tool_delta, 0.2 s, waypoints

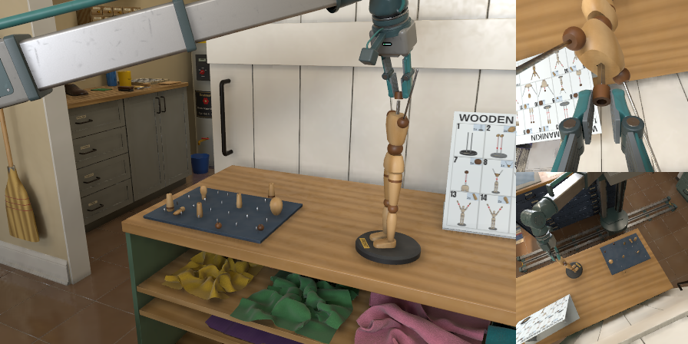R 281 117 914, 28 90 32, -76 1 65, 16. Base. Camera 474, 0 30 95, 100 2 0

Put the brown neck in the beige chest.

R503501506499500499484 B500500500
